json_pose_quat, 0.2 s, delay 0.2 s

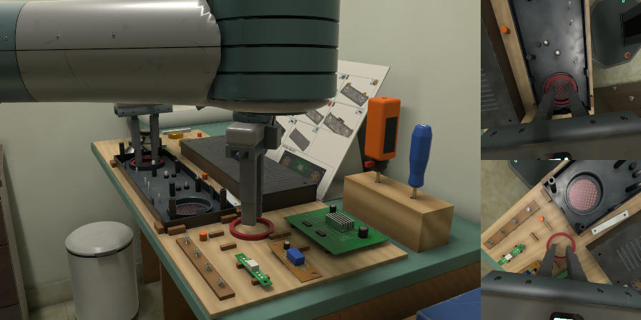R 512 -305 840, 0 0 -100, 80 60 0, 25. L 503 121 827, 0 1 -100, -99 14 0, 29. Base. Camera 97 -878 1167, 54 78 -31, 82 -57 -1
{"right": {"position": [0.512, -0.305, 0.840], "rotation": [0.002, -0.448, -0.894, 0.001], "gripper": 0.025}, "left": {"position": [0.503, 0.121, 0.827], "rotation": [0.003, -0.654, 0.756, 0.005], "gripper": 0.029}, "base": [0.000, 0.000, 0.000]}

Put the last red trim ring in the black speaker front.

{"right": {"position": [0.512, -0.305, 0.823], "rotation": [0.001, -0.448, -0.894, 0.003]}, "left": {"position": [0.503, 0.121, 0.826]}}
